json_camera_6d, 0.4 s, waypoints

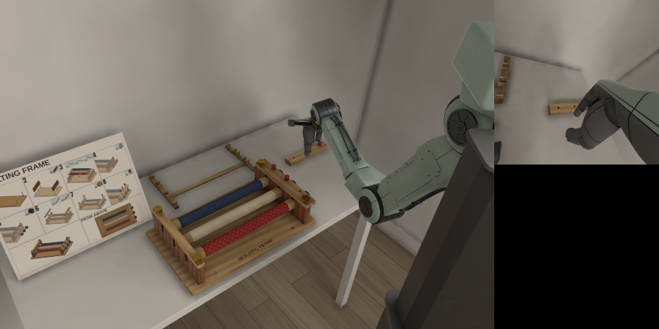R 217 -61 1559, -4 78 62, 7 -62 78, 16, tips 20 32 149, 20 81 150, 8 52 89, -13 49 80. Base. Camera 1871, 4 -77 -63
{"arm": {"position": [0.217, -0.061, 1.559], "rotation": [-0.997, -0.077, 0.027, 0.069, -0.622, 0.780], "gripper": 0.016, "thumb": [0.020, 0.032, 0.149], "index": [0.020, 0.081, 0.150], "middle": [0.008, 0.052, 0.089], "ring": [-0.013, 0.049, 0.080]}, "base": [0.000, 0.000, 0.000]}

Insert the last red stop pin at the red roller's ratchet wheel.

{"arm": {"position": [0.285, -0.113, 1.687], "rotation": [-0.997, -0.077, 0.028, 0.070, -0.627, 0.776], "gripper": 0.016, "thumb": [0.020, 0.032, 0.149], "index": [0.020, 0.082, 0.150], "middle": [0.008, 0.052, 0.089], "ring": [-0.013, 0.049, 0.080]}, "base": [0.000, 0.000, 0.000]}
